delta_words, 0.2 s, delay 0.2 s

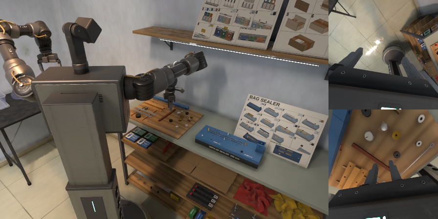R 37 766 1296, 0 100 0, 22 0 -97, 31. L -755 506 1330, 0 100 0, 100 0 3, 110. Base. Camera 864, 0 52 86, 100 1 0

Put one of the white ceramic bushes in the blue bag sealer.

R right 77 down 2 near 56 cw 18 L left 1 B500500500
